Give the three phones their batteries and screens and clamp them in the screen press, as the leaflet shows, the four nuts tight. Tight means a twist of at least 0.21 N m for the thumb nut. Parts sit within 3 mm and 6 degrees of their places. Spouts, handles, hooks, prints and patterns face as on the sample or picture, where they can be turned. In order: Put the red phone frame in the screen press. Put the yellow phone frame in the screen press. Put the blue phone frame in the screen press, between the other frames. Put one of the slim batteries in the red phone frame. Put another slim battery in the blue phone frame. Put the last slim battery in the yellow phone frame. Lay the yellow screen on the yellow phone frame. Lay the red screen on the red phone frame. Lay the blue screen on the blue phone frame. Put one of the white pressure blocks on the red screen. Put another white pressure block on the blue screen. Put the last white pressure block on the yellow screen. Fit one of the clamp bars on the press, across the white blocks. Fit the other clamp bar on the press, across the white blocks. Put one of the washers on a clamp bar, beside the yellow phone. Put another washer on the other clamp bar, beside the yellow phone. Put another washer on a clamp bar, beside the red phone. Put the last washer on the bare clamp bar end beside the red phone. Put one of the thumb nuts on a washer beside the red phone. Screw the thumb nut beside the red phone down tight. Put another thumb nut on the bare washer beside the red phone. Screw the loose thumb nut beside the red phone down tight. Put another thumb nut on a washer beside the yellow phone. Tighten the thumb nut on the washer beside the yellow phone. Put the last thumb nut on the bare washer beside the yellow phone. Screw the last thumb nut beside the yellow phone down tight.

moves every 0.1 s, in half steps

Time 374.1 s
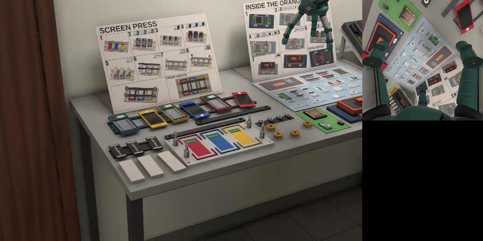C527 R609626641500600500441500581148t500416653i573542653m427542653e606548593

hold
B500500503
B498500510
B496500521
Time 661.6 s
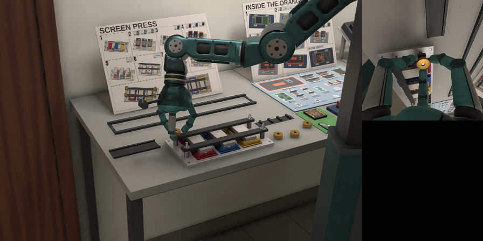C527 R497666557501598518507482598036t500474652i523513651m478513651e562598551

R502500500500390500500t500498501i502501501m497502501
R502498500500392500500
R502498500500394500500
R502500500500396500500t500499500
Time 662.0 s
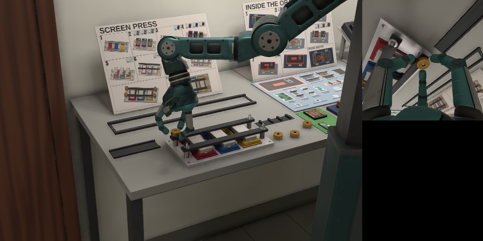C527 R497666557488598514436481575040t500472653i524514652m476514652e557593551

R500500502500398498500
R500500502500400498500
R500498500500400500500
R500500500500400500500
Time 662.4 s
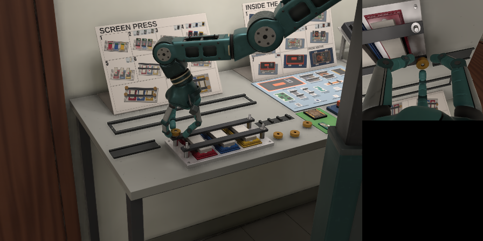C527 R497666557482598502403482513040t500471652i524514652m476514652e554590549

R502500502500400500500
R500498502500398500500
R497498510504398501500
R494498517504396503500
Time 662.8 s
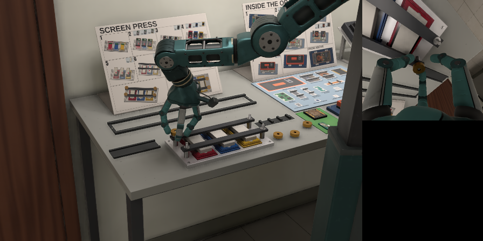C527 R499667554487598488419483444043t500471652i524514652m472516653e555592546

R486498524503394505500
R479498531503392507500
R492506511502390502500
R496500497502388502500
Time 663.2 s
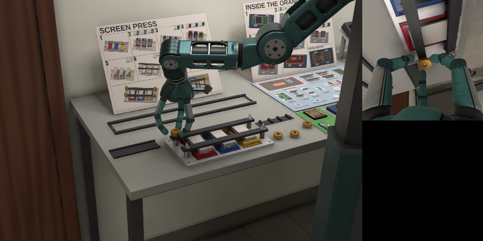C527 R496667559497598482482481403040t500471652i524514652m475514653e560597545

R501496490502388502500
R501498492502392500500
R498500498500396500500
R495502503500398500500
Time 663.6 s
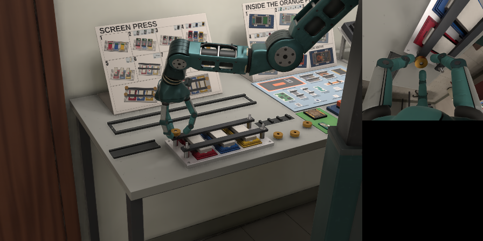C527 R497666557510598485555482419040t500471652i524514652m475514653e565601545

R497502504500402500500
R500500500500408500500
R502498498500426502500
R502498498500446502500
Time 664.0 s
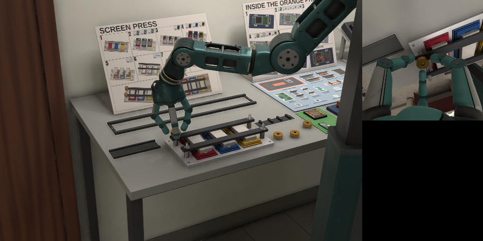C527 R496666557516598494592482464040t500471652i524514652m475514653e568603546

R502500500500470500500
hold
hold
hold
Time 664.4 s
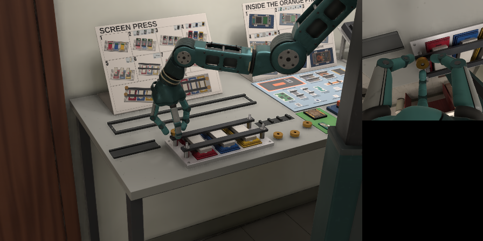C527 R496666557517598495594482472040t500471652i524514652m475514653e569604546

Rt500502500i499499500m503498500
R502500500500502500500t500505500i497498500m505497500
R500500500500504500500
R500500500500508500500t500505500i497498500m505497500
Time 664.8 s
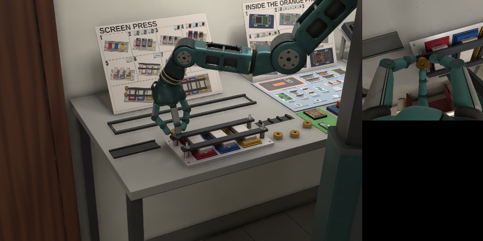C527 R496666557517598495594482470032t500476652i522513652m479512653e569604546

R500500500500522500500t500505500i497498500m504498500
R502500500500542500500i497498500
R502500500500564500500t500499500i497498501
R504500501500584500500t500506497i494497497m507496496
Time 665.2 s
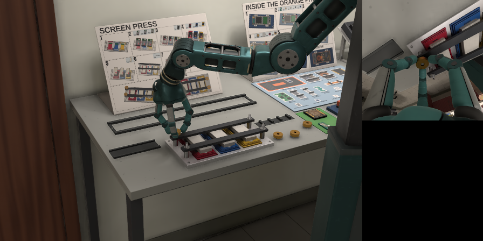C527 R497666557514598489577482439028t500477653i519511653m482510653e568603545

R504500503500596500500t500512494i487493493m515492492
R502500502500600500500t500517492i483490490m519489489
R502498502500604500500t500512495i491495495m513492493
R504498503500606500500
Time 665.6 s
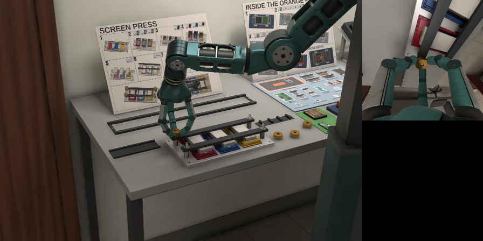C527 R497667557503598482516482403023t500478652i516509651m484510652e564601544

R504498501500608500500
R504498501500610498500t500512495i490494495m514492493
R504498501498610498500t500514494i488493493m516490491
R504498501498608500500t500516493i486491492m518489490
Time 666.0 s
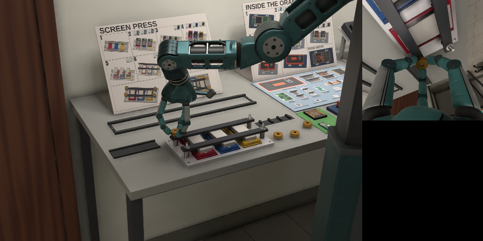C527 R496667557489598486443482420023t500478652i517510651m483510652e558595545

R504498499500606500500i485491492m519489489
R504496499500604500500
R505498497498602500500
R505498497498602500500
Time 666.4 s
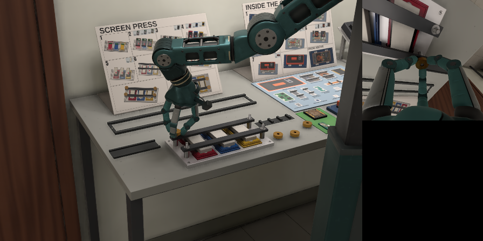C527 R496667557482598498404482481023t500479652i516509651m484509652e554591547

R505496497498600502500
R505496497498600502500
R503498496496600501500
R503498494496602501500
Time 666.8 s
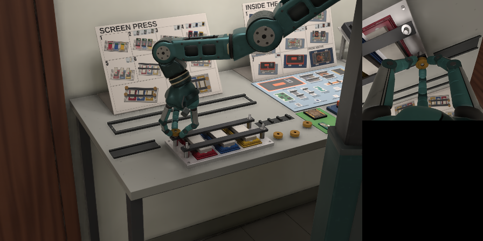C527 R496667558485598510415482550023t500479652i517510651m484509652e554590550

R503496494498604502500
R501496494498604502500
R501498494498606502500
R499496496500608502500i485490491m518488489
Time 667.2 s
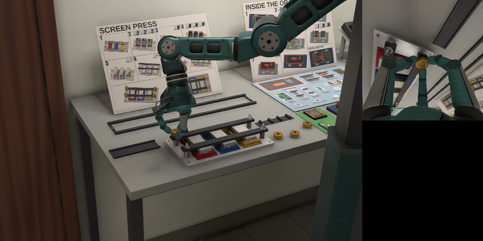C527 R497667558496598518472482594023t500479652i517510651m484509652e558594551

R499496496500610502500
R499496496499612504500
R498496498499610504500
R498496498499608504500i485490491m518489489
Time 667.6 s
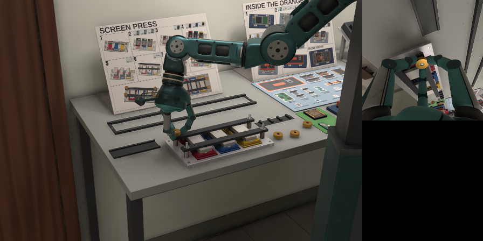C527 R497667558510598516548481586023t500478652i517510651m484509652e563599550

R496496497499606504500i485490491m517489489
R496496497501602504500i485490491m517489489
R498496500502598502500i485490491m517489489
R498496500500592502500i486490491m517489489
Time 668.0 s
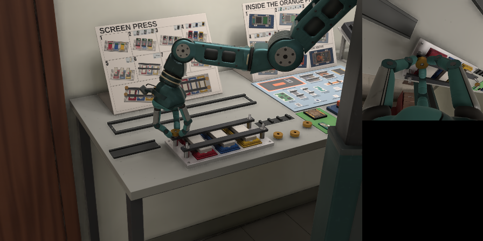C527 R497667557518598506593481532023t500478652i516510651m484509652e568603548

R496496499500576502500i486490491m517489489
R498496500502556502500i486490492m517489490
R498496500502532502500t500514494i489491494m515490492
Rt500511495i492493495m512492493
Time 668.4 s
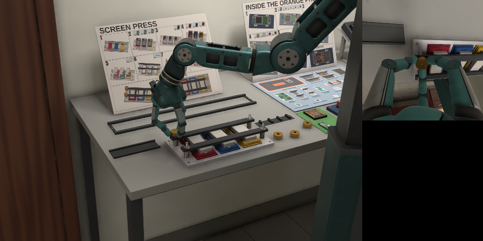C527 R497667557518598499598482499023t500478652i517510651m484509652e569604547

Rt500512495i492493495m512492493
Ri492492495m512491493
R498496500t500509496i494494496m509493495
R498496500500498500500t500503499i498498499m503498499
R498496500500492500500t500499500i501500500m499500500
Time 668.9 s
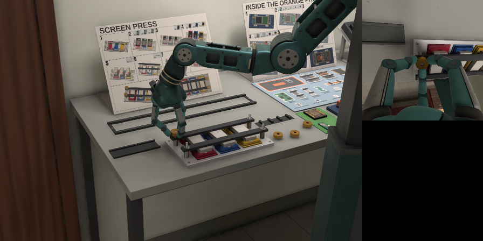C527 R497667557518598500598482500025t500478652i518510651m483510652e569604547

R498498500500476500500t500499500
R498498498500458500500t500498500i501501500m499501500
R500500498500436500500t500497500i501501500m498501500
R500500498500418500500t500495500i504502500m494503500
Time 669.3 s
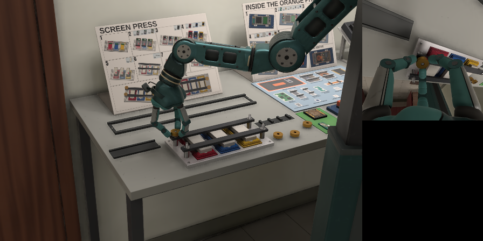C527 R497666557517598507592482535030t500475652i520512652m481511653e568603548

R502500498500406500500i505503500m494504500
R502500498500400500500
R504500499500396500500
R502500500500394500500
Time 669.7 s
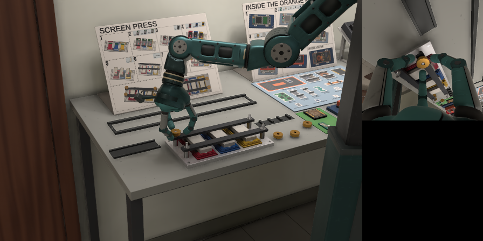C527 R497666557508598516545482587040t500472652i525514652m476514653e565601550

R502500500500392500500
R502500500498390500500
R502500500498390500500
R500498500500392500500
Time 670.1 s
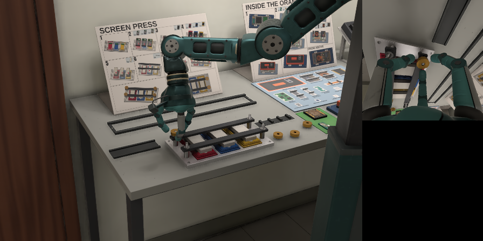C527 R497666557496598517478482596040t500472652i525514652m475514653e560596551

R502500500502394500500
R502500500500396498500
R502500502500398498500
R500498502500398500500
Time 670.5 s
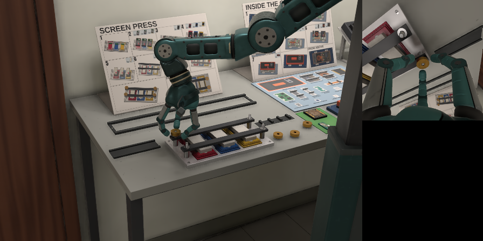C527 R497666558484598509413482546040t500472652i525514652m475514653e554591550

R500500500500400500500
R500498500500400500500
R500498502500400500500
R500500502500400500500
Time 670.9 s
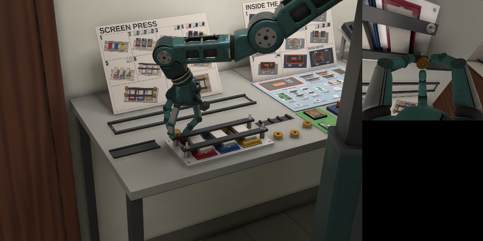C527 R497666558482598495404482477040t500472652i525514652m475514653e554590548

R498500500502398500500
R500500500502396500500
R500500500500394500500
R498500500500392500500
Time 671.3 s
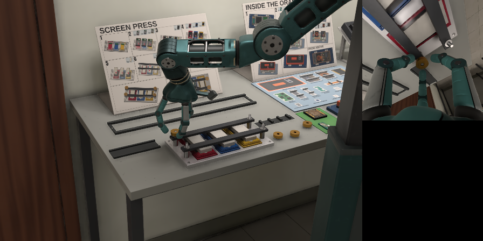C527 R497666557490598484447481417040t500472652i525514652m475514653e557594546

R500500500502392500500
R500500500502392500500
R498500500500392500500
R498500500500392500500
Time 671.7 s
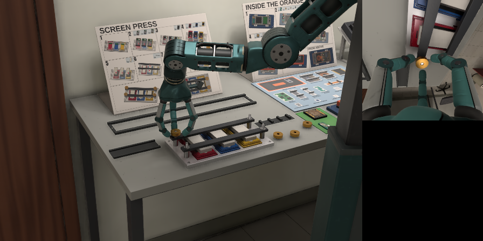C527 R496666557504598482521482404040t500472652i525514652m475514653e563599544

R500500500500396500500
R500500500500398500500
R500500500500402500500
R500500500500408502500
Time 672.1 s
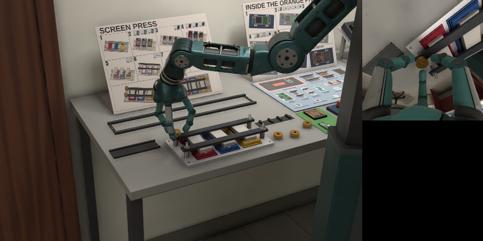C527 R497666557515598489580482443040t500472652i525514652m475514653e567603545

R500500500500426502500
R498500500500446500500
R500500500500470500500
hold
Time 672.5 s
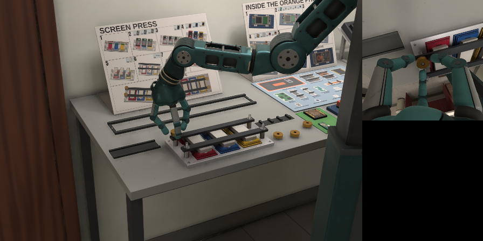C527 R496666557517598495595482473040t500472652i525514652m475514653e568603546

hold
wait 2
Rt500502500i499499500m503498499
R502502500500502500500t500505500i497498500m505497499
R502502500500504500500m505497500
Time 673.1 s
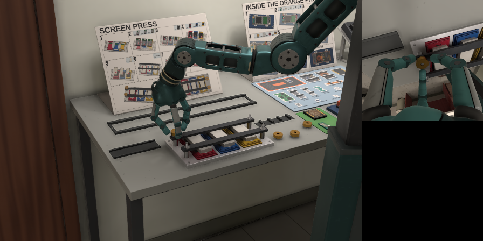C527 R497666557517598495594482471035t500475652i523513652m478512652e569604546

R500500500500508500500t500504500i497498500
R500498500500522500500t500505500i497498500m503498500
R500500500500542500500t500504500i497498500m503498500
R502500500500564500500t500499500i497498500
